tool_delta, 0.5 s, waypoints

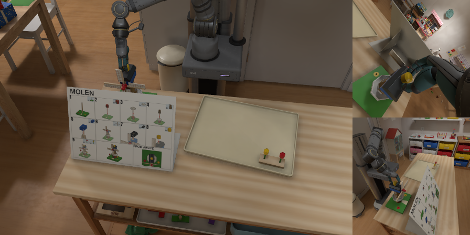R -245 813 1013, -1 100 1, -10 1 -99, 31, tips 12 18 105, 20 61 105, 5 61 106. Base. Camera 1055, -3 75 66, 100 5 0

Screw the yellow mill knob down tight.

R500501502499501401492t500505500i500496500m500495500 B500500500
